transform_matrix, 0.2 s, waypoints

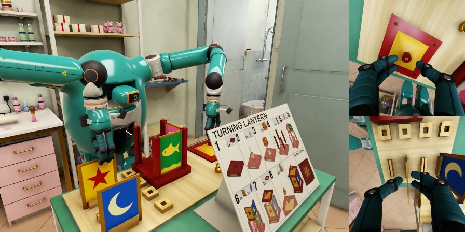R 432 -217 159, 0 -1 -100, 100 0 0, 17, tips 0 -18 146, 12 17 146, -12 17 147. L 414 281 92, 0 0 -100, 37 -93 0, 38, tips 0 28 145, 12 -27 147, -12 -27 146. Base. Camera 1000 -416 459, -74 61 -30, 64 77 -1
right matrix: 0.000 1.000 0.000 0.432 1.000 0.000 -0.006 -0.217 -0.006 0.000 -1.000 0.159; gripper: 0.017; thumb: 0.000 -0.018 0.146; index: 0.012 0.017 0.146; middle: -0.012 0.017 0.147
left matrix: 0.929 0.369 -0.002 0.414 0.369 -0.929 0.004 0.281 -0.001 -0.004 -1.000 0.092; gripper: 0.038; thumb: 0.000 0.028 0.145; index: 0.012 -0.027 0.147; middle: -0.012 -0.027 0.146
base: 0.000 0.000 0.000

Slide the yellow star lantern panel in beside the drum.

right matrix: -0.001 1.000 0.001 0.433 1.000 0.001 -0.006 -0.217 -0.006 0.001 -1.000 0.145; gripper: 0.009; thumb: 0.000 -0.013 0.146; index: 0.012 0.013 0.146; middle: -0.012 0.011 0.147
left matrix: 0.929 0.369 -0.002 0.414 0.369 -0.929 0.003 0.281 -0.001 -0.004 -1.000 0.092; thumb: 0.000 0.028 0.146
